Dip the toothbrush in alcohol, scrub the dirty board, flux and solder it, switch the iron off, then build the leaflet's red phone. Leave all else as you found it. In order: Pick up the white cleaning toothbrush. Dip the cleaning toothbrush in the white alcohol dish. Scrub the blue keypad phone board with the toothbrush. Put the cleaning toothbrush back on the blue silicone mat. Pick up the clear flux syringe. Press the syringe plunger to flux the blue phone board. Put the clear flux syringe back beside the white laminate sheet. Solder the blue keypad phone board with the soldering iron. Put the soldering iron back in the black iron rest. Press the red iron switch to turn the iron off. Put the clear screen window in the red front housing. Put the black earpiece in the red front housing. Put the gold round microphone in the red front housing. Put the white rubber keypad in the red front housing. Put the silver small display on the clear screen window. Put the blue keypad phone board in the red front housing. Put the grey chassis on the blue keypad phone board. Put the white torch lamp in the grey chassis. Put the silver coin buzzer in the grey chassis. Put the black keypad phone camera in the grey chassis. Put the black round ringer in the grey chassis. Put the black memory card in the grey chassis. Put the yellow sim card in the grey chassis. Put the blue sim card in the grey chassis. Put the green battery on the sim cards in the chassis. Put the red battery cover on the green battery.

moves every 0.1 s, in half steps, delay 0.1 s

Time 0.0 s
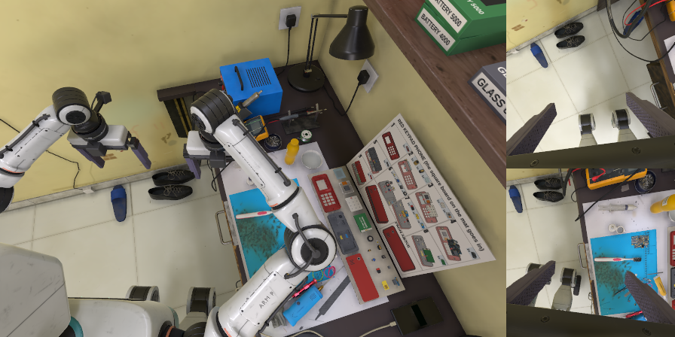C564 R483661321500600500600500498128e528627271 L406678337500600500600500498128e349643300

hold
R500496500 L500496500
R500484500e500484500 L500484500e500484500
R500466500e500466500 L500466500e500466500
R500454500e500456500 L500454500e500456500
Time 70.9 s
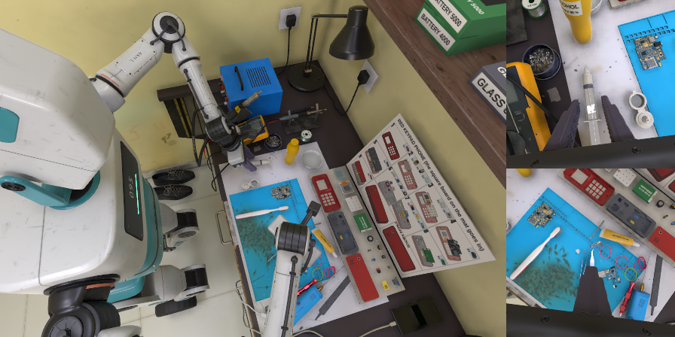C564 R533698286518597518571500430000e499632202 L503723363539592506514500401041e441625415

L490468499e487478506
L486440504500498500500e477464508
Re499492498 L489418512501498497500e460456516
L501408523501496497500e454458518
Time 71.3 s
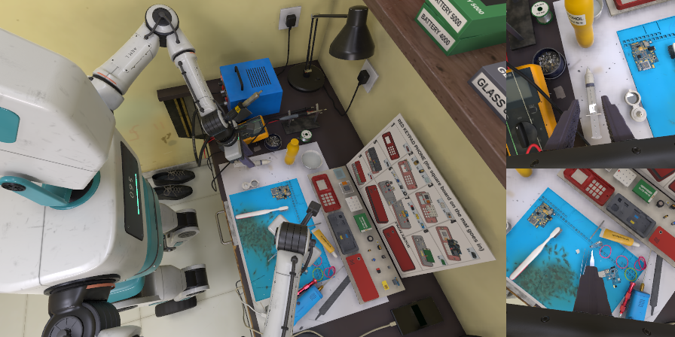C564 R533698286518597518571500430000e499633202 L500714363539592506515500401041e438621416

L516408535501492497500e458462513
L532412546501490494500e464466507
L544416553503490493500
L550426558503490493500
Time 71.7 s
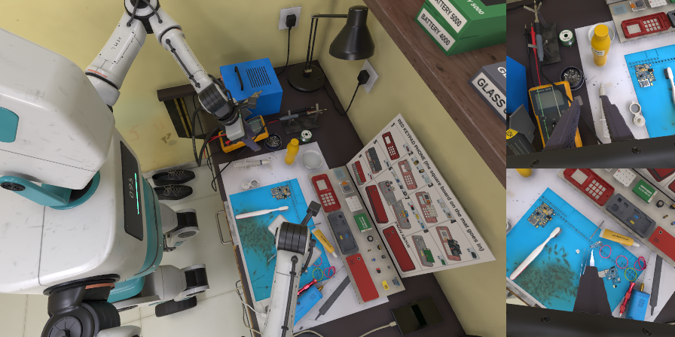C564 R533698286518597518571500430000e499631202 L505694372543590509521500402041e429612419

L557438563503490493500
L568464568503492493500
L574490571502496492500
L577512572e518510495
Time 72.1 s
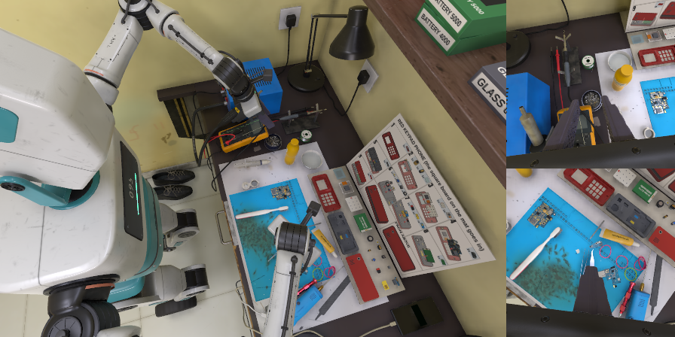C564 R533698286518597518571500430000e499631202 L518683386546588513527500404041e426610420

L579526570501500494500e528512492
L578534566503500493500
L576540563503500493500
L570550553
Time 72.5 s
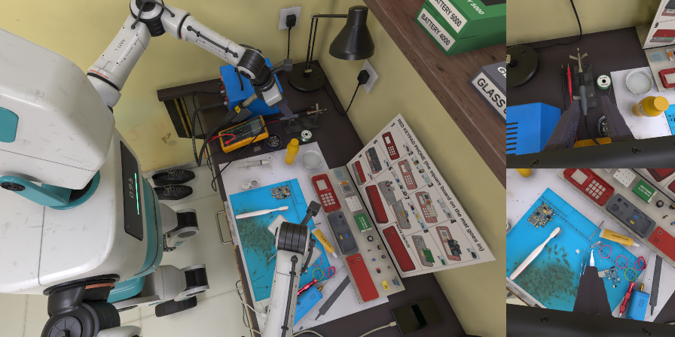C564 R533698286519597518571499430000e499631202 L535689401549586513527500404041e432614418

L563556538502500496500
L545550521
L525536510
L512518504501500497500
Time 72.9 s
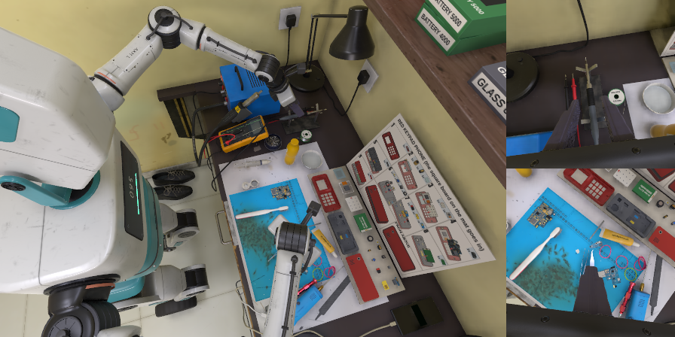C564 R533698286518597518571499430000e499631202 L546699408550585514527500404041e441621415

L504506500
Le499492498
hold
L500500500
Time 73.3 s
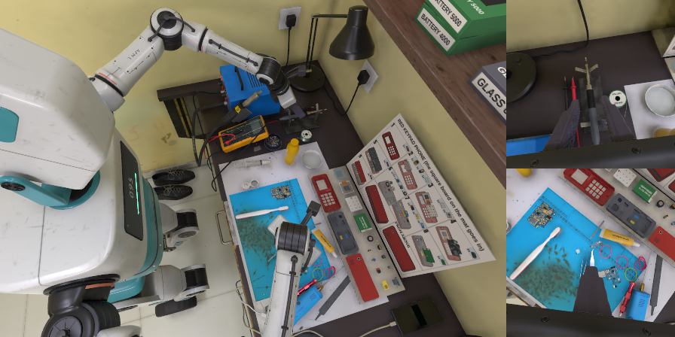C564 R533698286518597518571500430000e499631202 L547700408551585514527500404041e442622414

hold
hold
hold
L506508501
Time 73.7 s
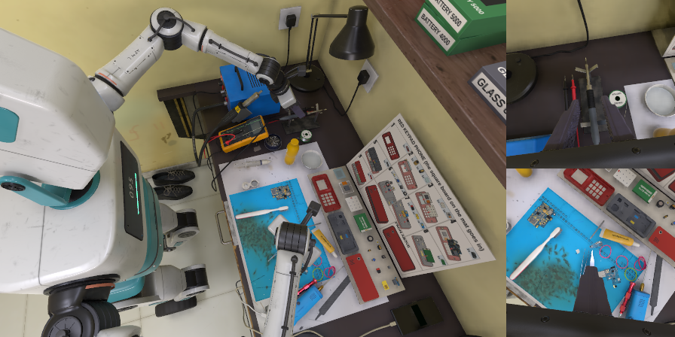C564 R533698286518597518571500430000e499631202 L547700408551585514527500404041e442621414

L511518502
L517528504
L519532504
L517528504
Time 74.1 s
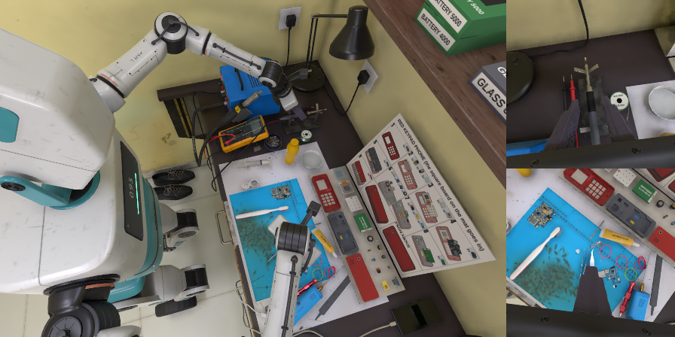C564 R533698286518597518571500430000e499631202 L550705409551585514527500404041e445624413

L511520502
L506510501
hold
hold
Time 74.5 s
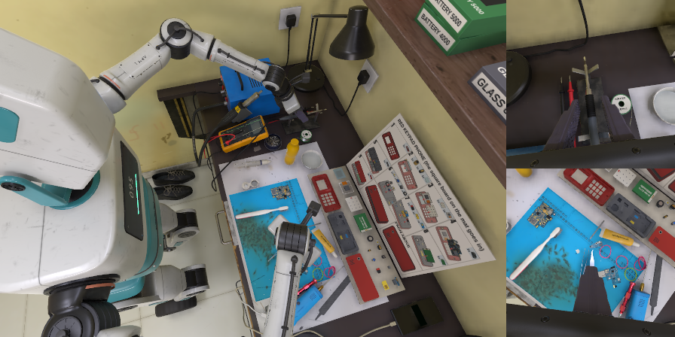C564 R533698286518597518571500430000e499631202 L552709410551585514527500404041e447627411

L500500500500500500460
hold
hold
hold
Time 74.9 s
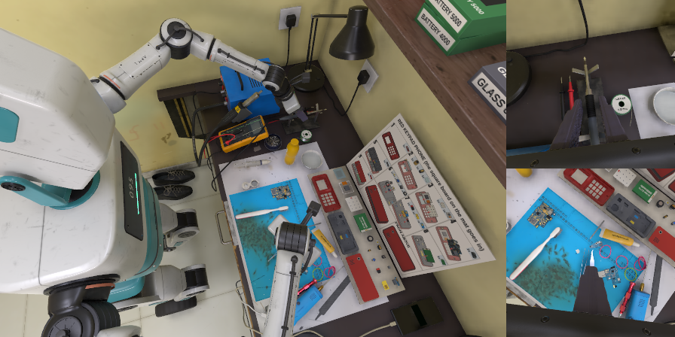C564 R533698286518597518571500430000e499631202 L552709410551585514527500404020e447627411

hold
hold
hold
hold
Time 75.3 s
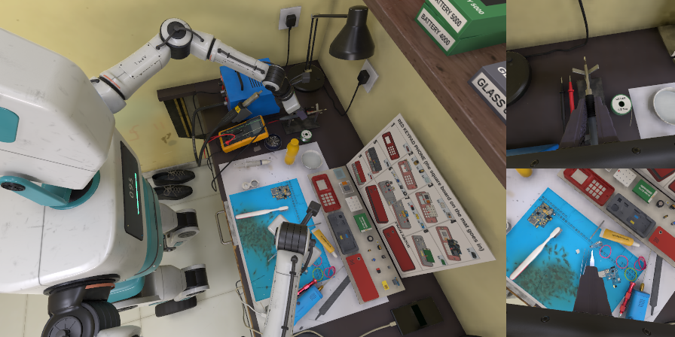C564 R533698286518597518571500430000e499631202 L552709410551585514527500404015e447627411

hold
hold
L500484500
L499468498
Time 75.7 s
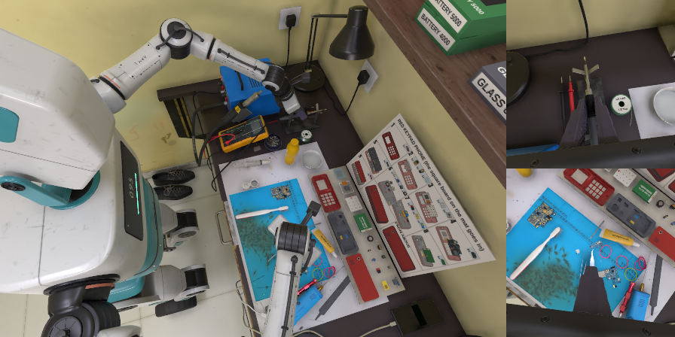C564 R533698286518597518571500430000e499631202 L552708410551585514527500404015e447627411

L497448495
L491438487e488464503
L481426467
L471424447
